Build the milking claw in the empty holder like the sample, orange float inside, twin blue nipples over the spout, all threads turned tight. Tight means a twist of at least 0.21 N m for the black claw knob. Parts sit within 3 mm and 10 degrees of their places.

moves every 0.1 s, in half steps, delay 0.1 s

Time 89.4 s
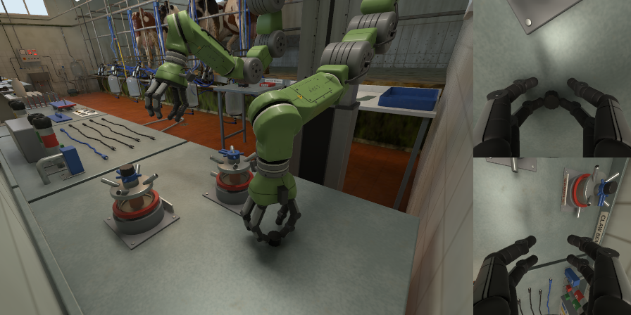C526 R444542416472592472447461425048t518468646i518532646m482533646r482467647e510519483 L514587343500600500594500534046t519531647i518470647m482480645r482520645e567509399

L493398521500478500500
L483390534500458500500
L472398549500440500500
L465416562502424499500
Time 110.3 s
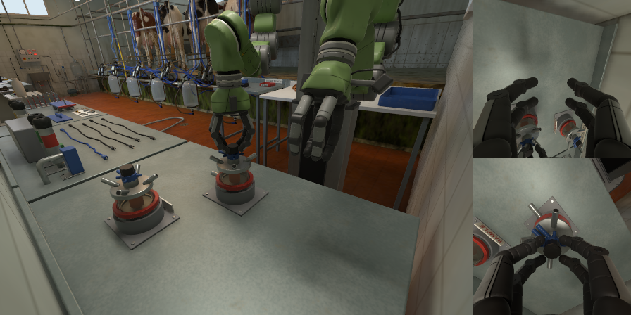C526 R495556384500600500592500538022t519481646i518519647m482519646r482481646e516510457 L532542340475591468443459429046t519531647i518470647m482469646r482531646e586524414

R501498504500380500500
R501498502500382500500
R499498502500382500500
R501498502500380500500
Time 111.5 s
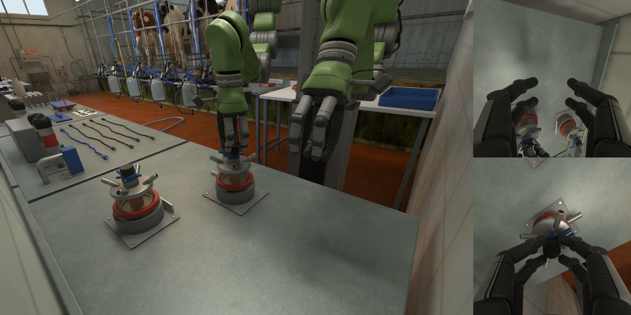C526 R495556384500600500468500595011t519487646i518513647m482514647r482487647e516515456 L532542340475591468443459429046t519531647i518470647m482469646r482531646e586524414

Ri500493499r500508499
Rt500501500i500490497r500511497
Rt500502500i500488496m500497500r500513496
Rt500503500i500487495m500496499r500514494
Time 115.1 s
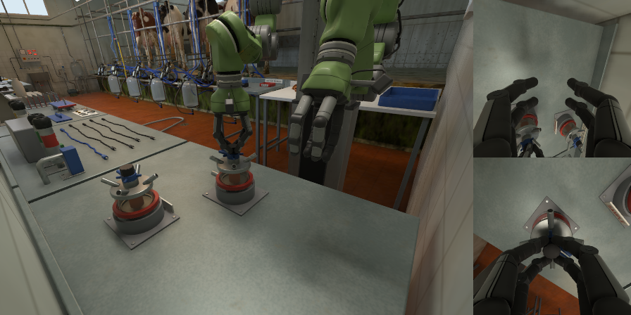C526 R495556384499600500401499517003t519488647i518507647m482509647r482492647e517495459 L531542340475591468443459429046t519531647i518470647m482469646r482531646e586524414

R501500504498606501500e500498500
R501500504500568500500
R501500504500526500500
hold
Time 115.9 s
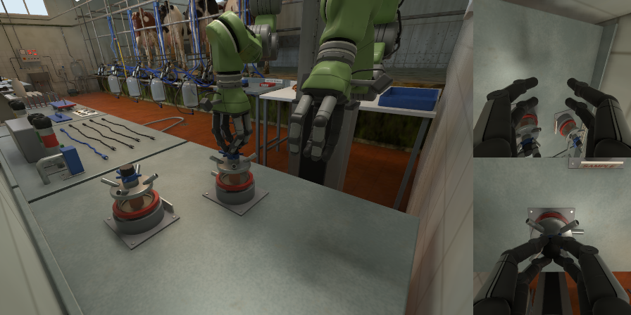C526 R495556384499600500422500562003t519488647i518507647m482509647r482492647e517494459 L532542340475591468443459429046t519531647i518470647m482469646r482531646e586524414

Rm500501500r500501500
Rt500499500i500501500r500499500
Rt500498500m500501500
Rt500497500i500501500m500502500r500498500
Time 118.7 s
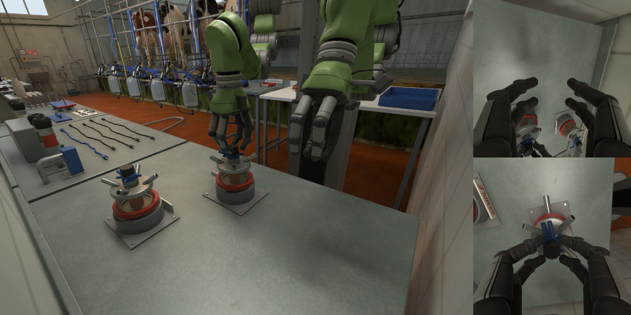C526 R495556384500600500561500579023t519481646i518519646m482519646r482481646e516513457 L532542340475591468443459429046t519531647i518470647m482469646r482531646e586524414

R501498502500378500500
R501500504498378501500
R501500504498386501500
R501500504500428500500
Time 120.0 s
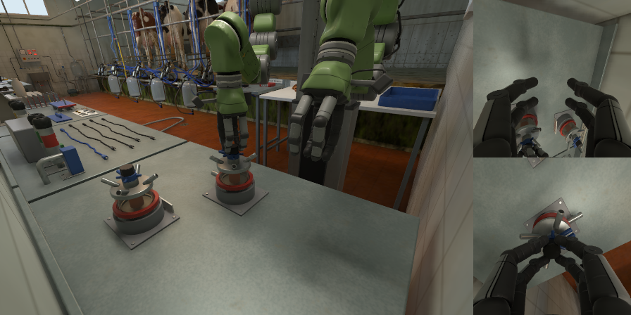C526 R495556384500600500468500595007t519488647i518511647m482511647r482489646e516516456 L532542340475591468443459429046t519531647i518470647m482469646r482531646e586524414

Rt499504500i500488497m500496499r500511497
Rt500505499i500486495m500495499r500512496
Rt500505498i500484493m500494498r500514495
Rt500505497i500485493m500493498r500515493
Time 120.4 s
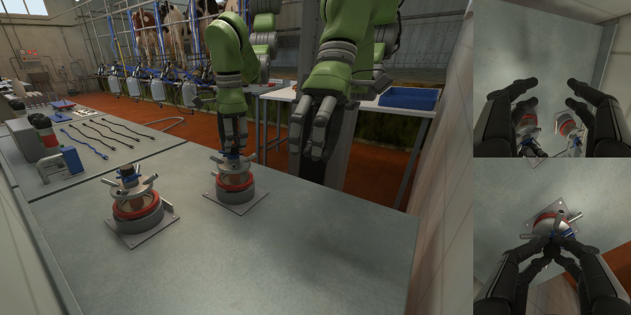C526 R495556384500600500468500595004t518489648i518509647m482510647r482492647e516516456 L532542340475591468443459429046t519531647i518470647m482469646r482531646e586524414

hold
hold
R499498504500544500500
R499498504500590500500
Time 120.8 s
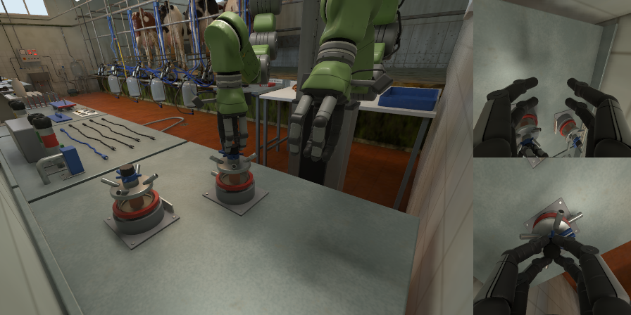C526 R495556384500600500479500598003t518489647i518508647m482509647r482493646e516516456 L532542340475591468443459429046t519531647i518470647m482469646r482531646e586524414

R501498502500612500500t501500500i500498498m500501499r500501499
R501498502500612500500i500497497r500502498
R499498502500612500500m500502499r500502497
R499498502500612500500t499501500i500493496m500501499r500504497
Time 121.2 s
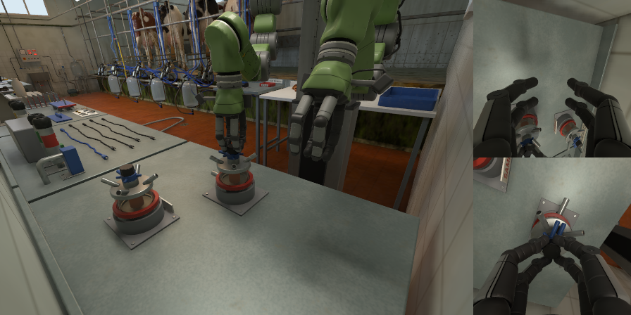C526 R495556384500600500547500588005t519488647i518509646m482510646r482492646e516512457 L532542340475591468443459429046t519531647i518470647m482469646r482531646e586524414

R499496504500614500500t498501500i500490495m500500499r500506496
R499496504500614500500t497501500i500488495m500499500r500507497
R499496502500612500500
R501496502500612500500e499488498
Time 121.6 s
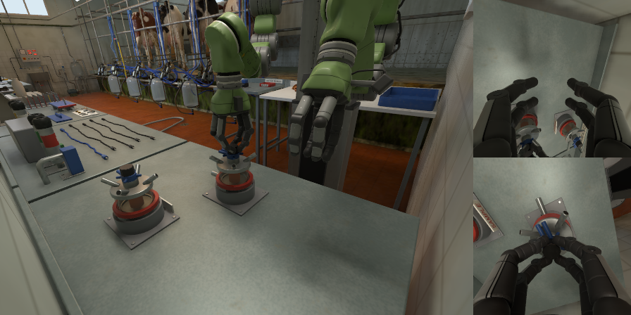C526 R495557384500600500597500526004t518488647i518508645m482511646r482493645e516508458 L532542340475591468443459429046t519531647i518470647m482469646r482531646e586524414

R501498504500612500500t502502499i500497500m500498501r500501501
R499498504500614500500t503503498i500495500m500497502r500502502
R499498504500614500500t503504497i500493499m500496501r500503501
R499498504500612500500i500489497r500505500
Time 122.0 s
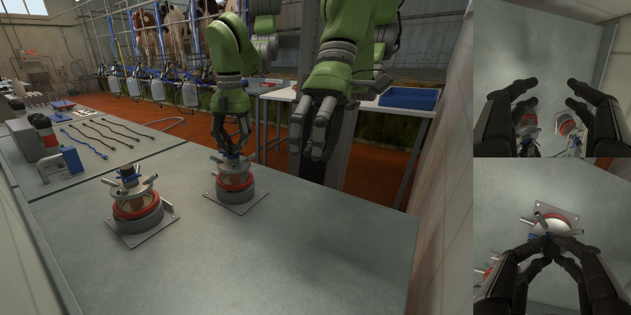C526 R495556384500600500580500439003t520490646i518509648m482510648r482492647e516505458 L532542340475591468443459429046t519531647i518470647m482469646r482531646e586524414

R500500506500612500500t499502499i500487494m500496498r500506498
R500500506499612498500t497500501m500498497r500507495
R500500506499612498500
R499500504502614499500t498498502i500498498m500501499r500501498e499486498
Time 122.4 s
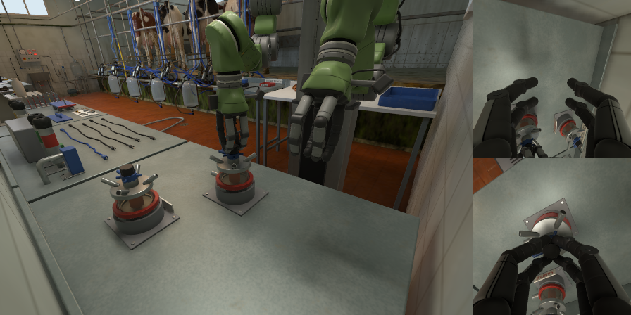C526 R495556384500600499521499402001t519490646i518507647m482509647r482493646e517501459 L532542340475591468443459429046t519531647i518470647m482469646r482531646e586524414

R501500504502614499500t499497502i500498497m500502500r500501498
R501500504500612500500t498496502i500498497m500502500r500502497
R501500504500612500500i500495496r500504497
R501498504500612500500i500492496r500505498
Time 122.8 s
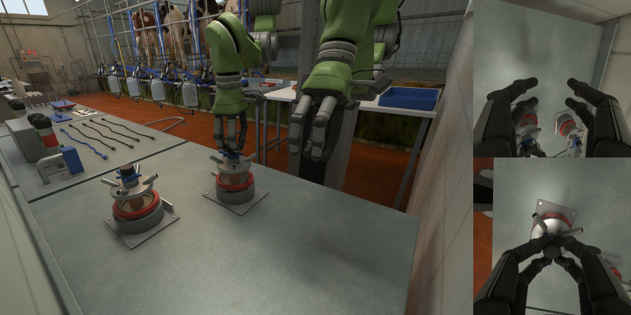C526 R495557384500600500443500418005t518488647i518509646m482510646r482493645e517498459 L531542340475591468443459429046t519531647i518470647m482469646r482531646e586524414

R501496504500612500500t499498500i500490496m500500501r500506499e499488498
R501496504500614500500e499498498
R501498504500614500500
R501498504500612500500e499498498
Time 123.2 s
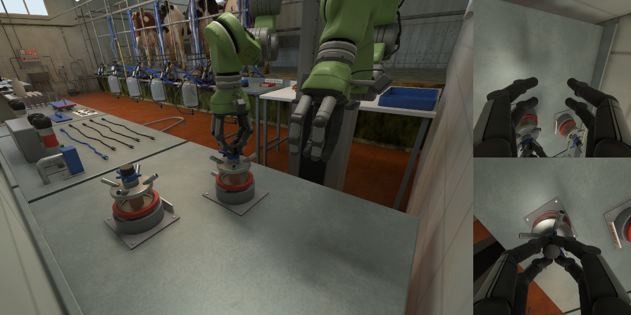C526 R495557384501600500401500485005t518487647i518508645m482511647r482494646e517496459 L531542340475591468443459429046t519531647i518470647m482469646r482531646e586524414

R503498503500612500500
R503498503500606500500
R502498501500568500500t501503499i500498500m500499499r500500499
R501498502500526500500t502505499i500497501
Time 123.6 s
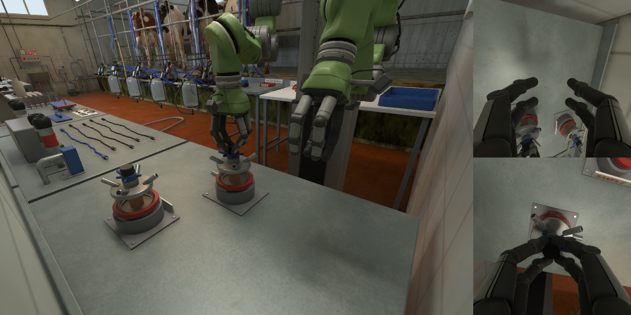C526 R495557384500600499418501557005t518487647i518508645m482511647r482494646e517494459 L531542340475591468443459429046t519531647i518470647m482469646r482531646e586525414

Rt502506499i500495500
R501498502i500492498r500503499
Rt500503499i500493498r500503499
Rt499500500i500498499r500501500
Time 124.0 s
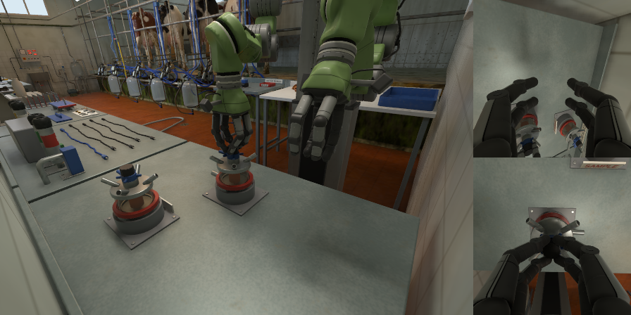C526 R495557384500600499421501561004t520490647i518509647m482510646r482491646e517494459 L531542340475591468443459429046t519531647i518470647m482469646r482531646e586525414

Rt499498500i500501500m500501500r500499500
Rt500497500i500502500m500502500
Rt500497500i500502500m500503500r500498500
Rt500496500i500503500m500503500r500497500
R501498502500492500500t499493500i500508500m500506500r500493500
R501498502500452500500t499493500i500510499m500507500r500490500
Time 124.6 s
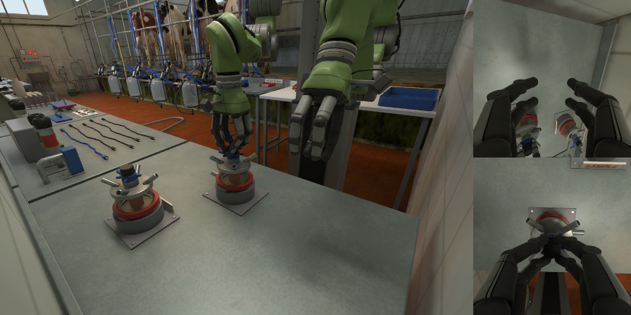C526 R495557384500600500420501560010t520486647i518512647m482513646r482489646e517494459 L532542340475591468443459429046t519531647i518470647m482469646r482531646e586525414

R501498502500408500500t499496500i500509499r500489500
R501500502500384500500i500503500r500495501
R501500504500380500500
R501498504498378501500r500501500
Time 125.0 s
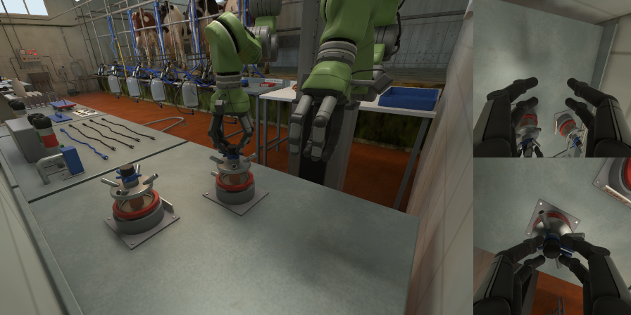C526 R495557384500600500400500500024t519481647i518520647m482519646r482479646e517497459 L532542340475591468443459429046t519531647i518470647m482469646r482531646e586525414

R501498504498378501500i500499500
R501498502500380500500r500501500
R501500502500380500500
R501500502500380500500
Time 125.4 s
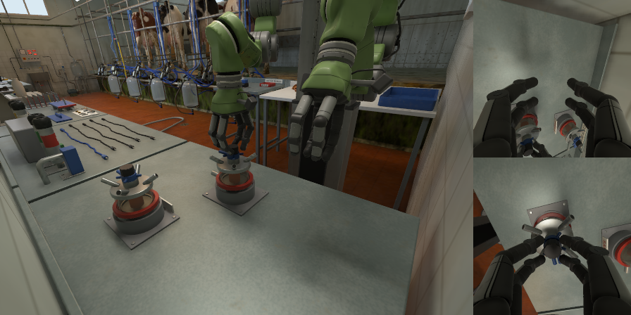C526 R495556384500600500445500417023t519481647i518520647m482519646r482481647e517500459 L532542340475591468443459429046t519531647i518470647m482469646r482531646e586525414

R501498502500380500500
R499498502500378500500
R501498504500378500500
R501498504500378500500
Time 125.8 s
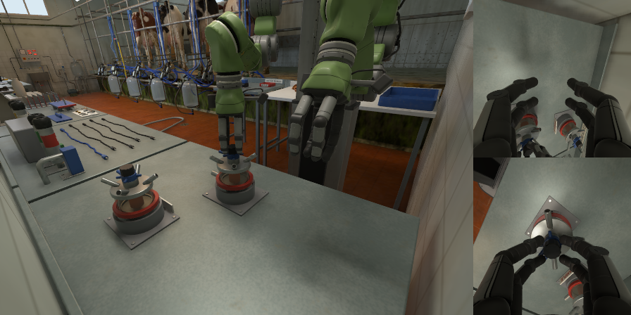C526 R495557384500600500518500402023t519481647i518520647m482519646r482481647e516503458 L532542340475591468443459429046t519531647i518470647m482469646r482531646e586525414

R501498502500380500500
R501500502500380500500
R501500502500380500500
R501498502500378500500
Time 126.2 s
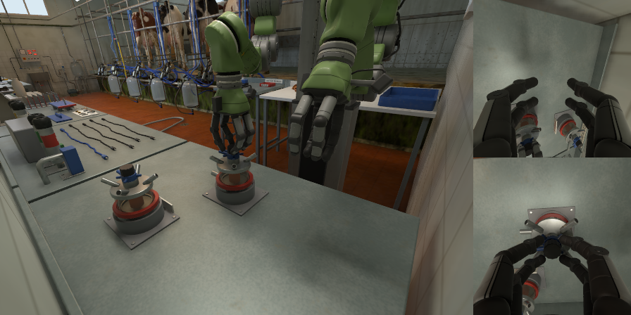C526 R495557384500600500587500450023t519481647i518520647m482519646r482481647e516507458 L532542340475591468443459429046t519531647i518470647m482469646r482531646e586525414

R501498502500378500500
R501498504500378500500
R501498504500380500500
R501498502500380500500
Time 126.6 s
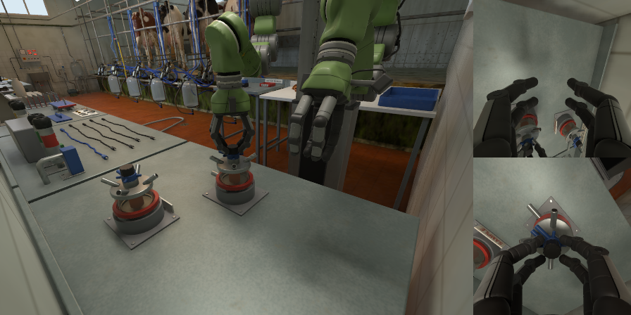C526 R495556384500600500594500535023t519481647i518520647m482519646r482481647e516510457 L532542340475591468443459429046t519531647i518470647m482469646r482531646e586525414

R501498502500380500500
R501500502500378500500
R501498502499378498500
R501498502499380498500
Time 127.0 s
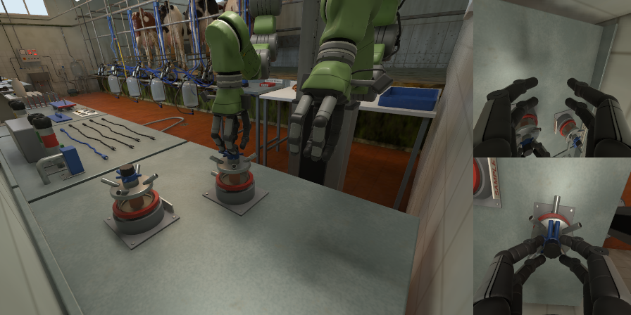C526 R495556384500600500533500594023t519481647i518520647m482519646r482481647e516513456 L532542340475591468443459429046t519531647i518470647m482469646r482531646e586525414

R499498504500388500500
R501498504500428500500
R501500504500472500500
hold
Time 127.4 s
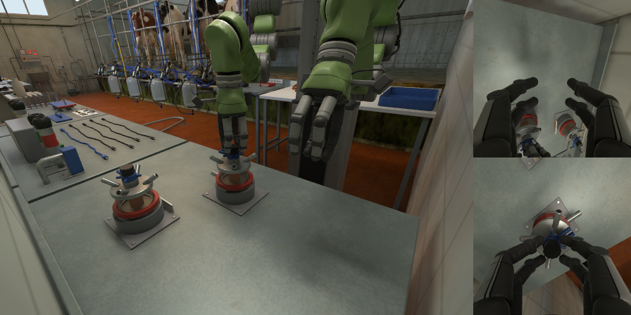C526 R495556384500600501470499595023t519481647i518520647m482519646r482481647e516515455 L531542340475591468443459429046t519531647i518470647m482469646r482531646e586525414

hold
R501498502500500500500t500508500i500492500m500491501r500509500
Ri500490500r500510500
Ri500490499m500492500r500510499
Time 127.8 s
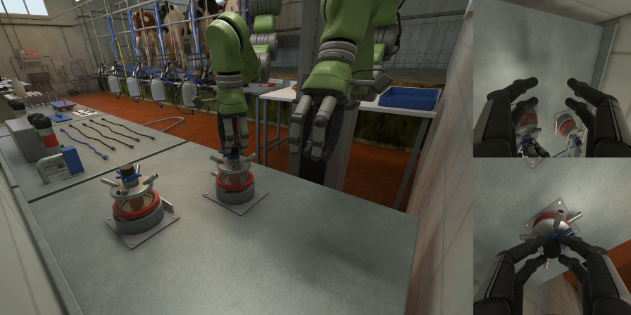C526 R495556384500600501469499595009t519487647i518513647m482513648r482488647e516515455 L532542340475591468443459429046t519531647i518470647m482469646r482531646e586525414

Ri500492498r500507498
Ri500491497m500495498r500508497
Rt500502499i500487495m500493497r500512496
Rt500503499i500486495m500491496r500513495
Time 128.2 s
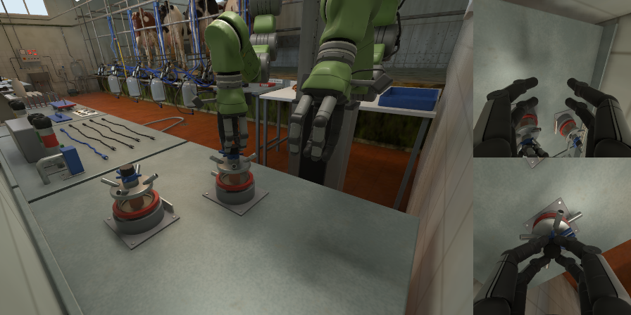C526 R495556384500600501470499595004t519488647i518508646m482510647r482491646e516515455 L531542340475591468443459429046t519531647i518470647m482469646r482531646e586525414

Ri500486494m500491496r500513495
Rt499503499i500486493m500491497r500514494
Ri500485493
hold
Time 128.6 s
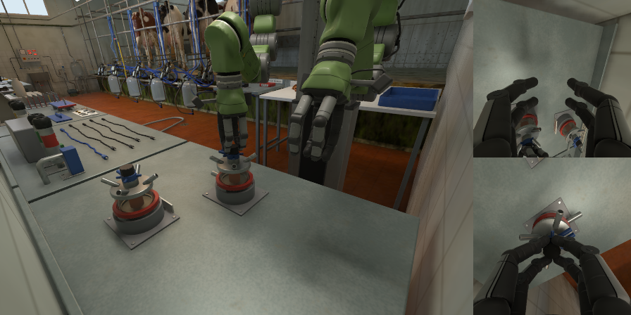C526 R495556384500600501470499595002t518489647i518507646m482509646r482492646e516515455 L531542340475591468443459429046t519531647i518470647m482469646r482531646e586525414

hold
R501498502498544501500
R501498502498588501500
R501498502500608500500t501500500i500500499m500501500r500502499
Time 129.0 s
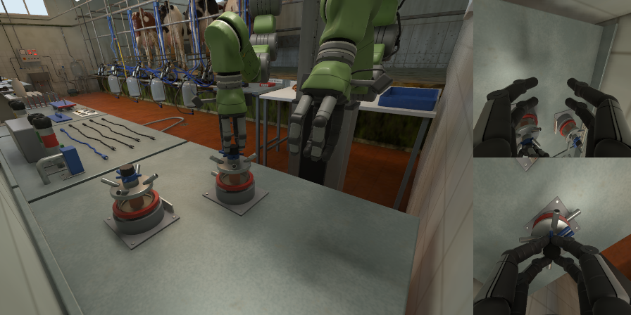C526 R495556384500600500499500600001t518489647i518506646m482509646r482493646e516514456 L532542340475591468443459429046t519531647i518470647m482469646r482531646e586525414

R501496502500608500500m500502500
R501498502501608502500t502500500r500504498
R501498502501610502500i500496498m500501500r500506497
R501498504500610500500t500500499i500494497m500499500r500507496
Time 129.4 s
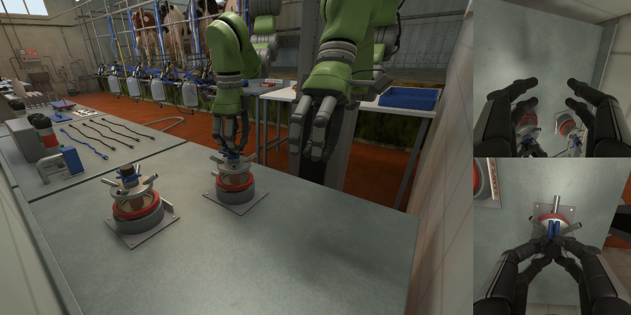C526 R495556384499600500577500564004t520489647i518509646m482511647r482493646e516510457 L531542340475591468443459429046t519531647i518470647m482469646r482531646e586525414

R501498504500610500500t499500500i500491496m500498500r500508495
R499496504500608500500
R501496504500608500500
R501496504500610500500i500498500m500498499r500502501e499488498
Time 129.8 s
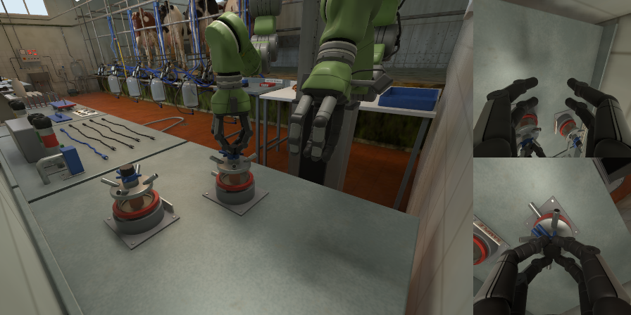C526 R495557384500600500600500501003t519488647i518507645m482511647r482493645e516506458 L532542340475591468443459429046t519531647i518470647m482469646r482531646e586525414

R501496502501610502500i500497500m500496499
R499496502501608502500i500496500r500504501
R499498504500608500500t499501500i500494499m500495499r500506499
R499498504498610501500i500492497m500495498r500508497
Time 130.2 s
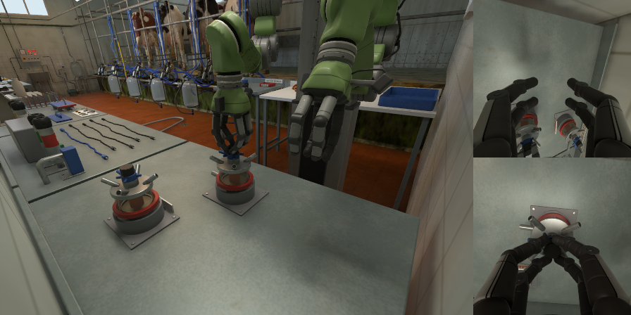C526 R495556384500600501571501430003t519488647i518508647m482510647r482492647e516503458 L532542340475591468443459429046t519531647i518470647m482469646r482531646e586525414

R501498504500606500500i500491495r500509495
R501498504500586500500
R499498502500562500500
R501498504498550501500t501501499i500499498m500499499r500501498
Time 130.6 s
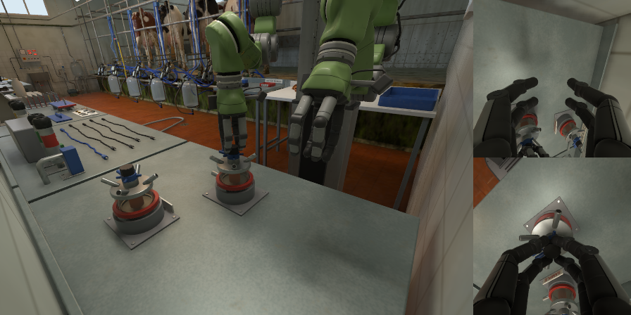C526 R495556384500600501516501401002t518488647i518506646m482510647r482493646e517500458 L531542340475591468443459429046t519531647i518470647m482469646r482531646e586525414

R501498504498548501500r500501497
R501496504500548500500i500498498r500502497
R499496502500546500500i500496498m500497498r500503497
R501496502500530500500i500495498m500496498r500505498
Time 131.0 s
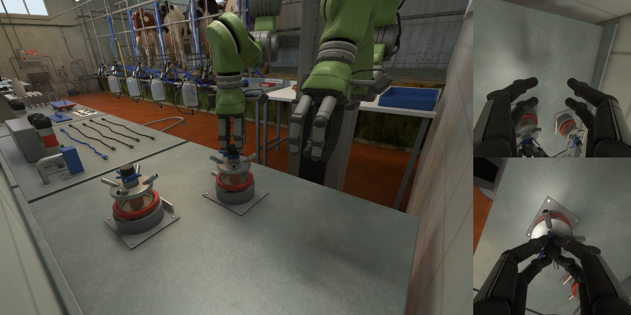C526 R495557384500600500482500402002t519489646i518507645m482511646r482493645e517498458 L531542340475591468443459429046t519531647i518470647m482469646r482531646e586525414

Ri500494499m500495499r500506499
hold
hold
hold
hold
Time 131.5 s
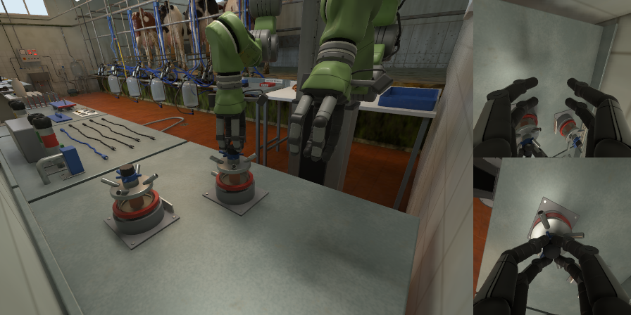C526 R495556384500600500478500403002t519489646i518506646m482510647r482493646e517498458 L531542340475591468443459429046t519531647i518470647m482469646r482531646e586525414

R501498504500528500500
R501498504500554500500e499496498
R501496504500566500500t499500500i500500499m500499499r500501499
R501496504500564500500r500502499
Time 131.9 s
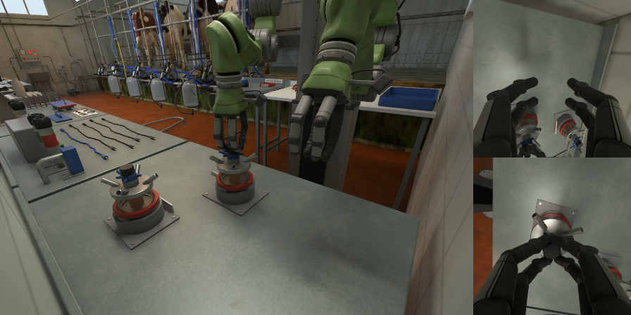C526 R495556384500600500449500414001t519488646i518506646m482510647r482493646e517497458 L531542340475591468443459429046t519531647i518470647m482469646r482531646e586525414

R501496504500542500500t498501501i500501498r500503498
Ri500500498m500496498
Rm500495498
Rt501502500i500498499m500493498
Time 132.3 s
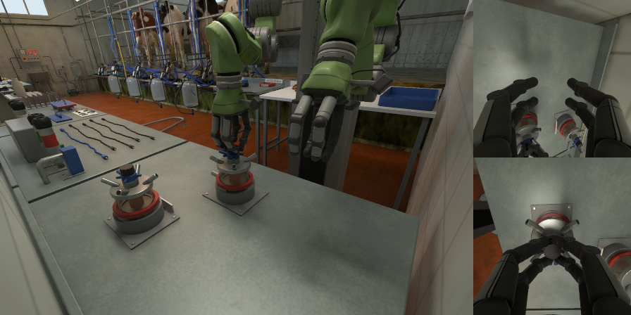C526 R495557384500600501435501424002t518489648i518507645m482511647r482494645e517496458 L531542340475591468443459429046t519531647i518470647m482469646r482531646e586525414

hold
hold
R499494502
R499492504
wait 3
R501494502501524502500e499500496
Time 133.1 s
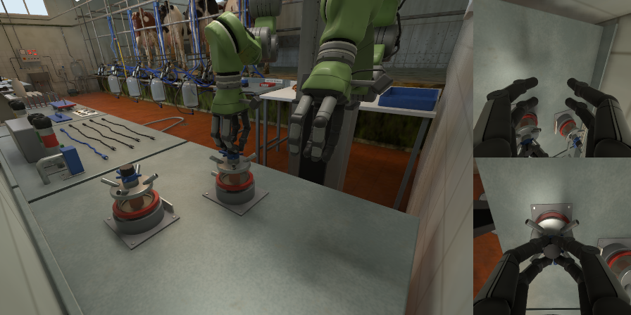C526 R495556384500600500435501424002t519489648i518507645m482510647r482494645e517496459 L531542340475591468443459429046t519531647i518470647m482469646r482531646e586525414

R501494502501544502500e499508496 Le497498497
R501494504498554501500
R501494504498552501500
R501494504500534500500
